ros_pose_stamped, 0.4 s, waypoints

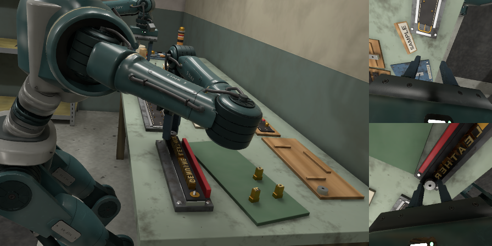R 274 -147 844, -1 0 -100, -76 -65 1, 34. L 329 398 936, -1 0 -100, -98 17 1, 50. Base. Camera -49 -905 1201, 40 84 -36, 92 -37 14
right_pose: {position: {x: 0.2740, y: -0.1469, z: 0.8444}, orientation: {x: 0.909, y: -0.416, z: -0.006, w: 0.001}}
right_gripper: {position: 0.0341}
left_pose: {position: {x: 0.3290, y: 0.3982, z: 0.9360}, orientation: {x: 0.642, y: -0.766, z: -0.002, w: 0.002}}
left_gripper: {position: 0.0499}
base: {forward: 0.0000, left: 0.0000, turn_left: 0.000}

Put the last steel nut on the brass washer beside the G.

right_pose: {position: {x: 0.2739, y: -0.1468, z: 0.8502}, orientation: {x: 0.910, y: -0.415, z: -0.006, w: -0.001}}
right_gripper: {position: 0.0301}
left_pose: {position: {x: 0.3290, y: 0.3983, z: 0.9362}, orientation: {x: 0.642, y: -0.766, z: -0.002, w: 0.002}}
base: {forward: -0.0001, left: 0.0000, turn_left: 0.000}
